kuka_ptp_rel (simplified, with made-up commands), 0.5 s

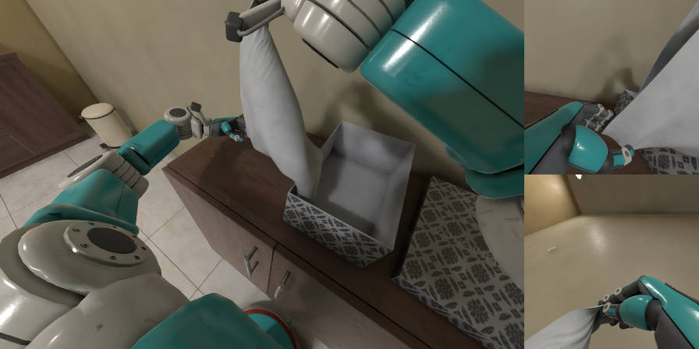R joints 104 -9 -66 81 23 -39 61, 365 232 363, 50 71 -50, 29 41 87, 0, tips 9 29 83, 14 33 83, 3 30 84, -8 28 80, -17 30 72. L joints 30 64 -15 65 144 -68 -5, 379 283 121, 0 -98 -21, -100 0 1, 29, tips 10 -12 82, 14 -51 83, 3 -51 82, -8 -51 81, -18 -53 72. Torso joints 292. Head 36 49. Camera 114 49 379, 53 38 -75, 58 -81 0

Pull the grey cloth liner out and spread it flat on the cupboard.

R: GRIP(0.4)
L: PTP_REL {A1 0.34, A2 -0.06, A3 -0.27, A4 0.97, A5 -0.31, A6 0.90, A7 0.74}
L: GRIP(19.8)
L: SET_thumb({thumb_x -0.1, thumb_y -4.3, thumb_z 0.0})
L: SET_index({index_x 0.0, index_y 6.5, index_z 0.1})
L: SET_middle({middle_x 0.0, middle_y 4.1, middle_z 0.0})
L: SET_ring({ring_x 0.0, ring_y 6.9, ring_z 0.1})
L: SET_little({little_x -0.1, little_y 7.4, little_z 0.1})
